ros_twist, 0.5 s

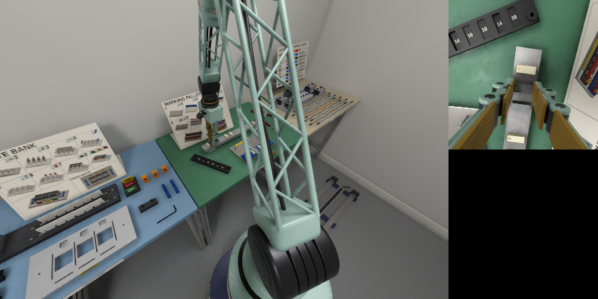R 666 -202 74, 0 0 -100, 100 1 0, 33. Camera 45 162 717, 56 -41 -71, -59 -81 0

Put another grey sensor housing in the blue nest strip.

twist: {linear: {x: 0.000, y: 0.000, z: 0.020}, angular: {x: 0.00, y: 0.00, z: 0.00}}
gripper: {position: 0.027}
